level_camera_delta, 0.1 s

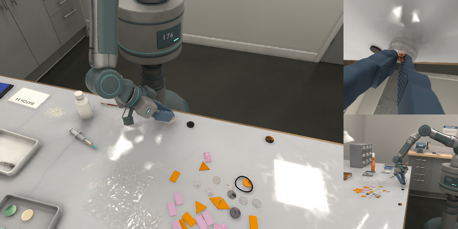R -1 532 476, 66 72 22, -45 15 88, 7. Camera 563, 1 75 67, 100 -2 0

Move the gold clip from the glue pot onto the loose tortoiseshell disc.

R499496499500500500501
